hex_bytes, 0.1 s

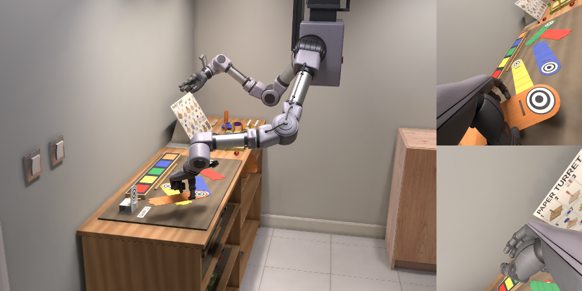R -169 494 2506, -47 8 -88, -63 67 39, 18, tips 15 30 124, 22 63 126, 5 63 125, -11 40 66, -27 37 60. L -124 781 1795, -4 100 2, 63 4 -78, 36, tips 15 -11 113, 24 -81 114, 5 -44 65, -12 -41 57, -27 -38 53. Base. Camera 853, 0 31 95, 100 0 0

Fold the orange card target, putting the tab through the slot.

800800800800800800D068008008008008008008008008008008008008008008008B16E07DC84281A88DC68800800800800800800800800800800800800800800800800800800
